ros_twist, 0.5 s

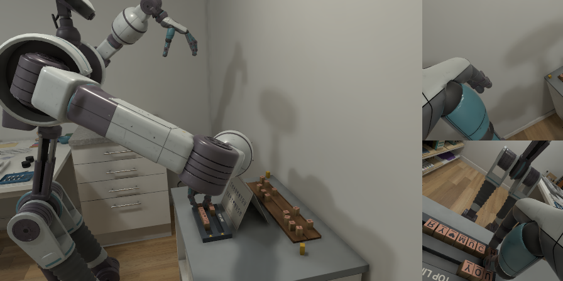R 455 -53 45, -9 2 -100, -99 8 9, 4, tips 21 42 153, 24 76 154, 9 56 79. L 480 462 583, 0 0 -100, -100 0 0, 119, tips 21 14 152, 30 -130 154, 6 -130 154. Base. Camera 278 -1092 619, 20 93 -30, 97 -22 -3

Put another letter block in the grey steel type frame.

right_twist: {linear: {x: -0.004, y: 0.000, z: -0.003}, angular: {x: 0.00, y: 0.00, z: 0.00}}
right_gripper: {position: 0.008}
right_thumb: {thumb_x: 0.000, thumb_y: -0.009, thumb_z: 0.001}
right_index: {index_x: 0.000, index_y: 0.007, index_z: 0.001}
right_middle: {middle_x: 0.000, middle_y: 0.000, middle_z: 0.000}
left_twist: {linear: {x: 0.000, y: 0.000, z: 0.000}, angular: {x: 0.00, y: 0.00, z: 0.00}}
left_gripper: {position: 0.119}
left_thumb: {thumb_x: 0.000, thumb_y: 0.000, thumb_z: 0.000}
left_index: {index_x: 0.000, index_y: 0.000, index_z: 0.000}
left_middle: {middle_x: 0.000, middle_y: 0.000, middle_z: 0.000}
cmd_vel: {linear: {x: 0.000, y: 0.000}, angular: {z: 0.000}}
